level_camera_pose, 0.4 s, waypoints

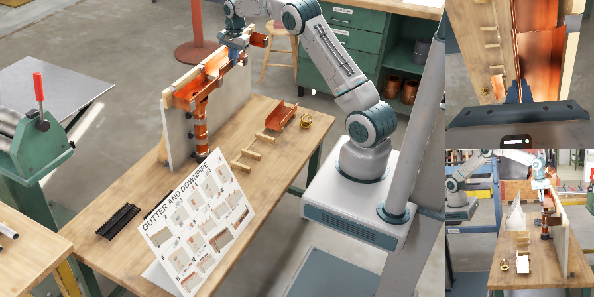R 9 830 1546, -7 100 5, -85 -8 52, 7. Base. Camera 1211, -2 64 77, 100 4 0
R502707637493600505415492552007 B500500500

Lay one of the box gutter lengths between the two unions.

R502709637497600502415497553000
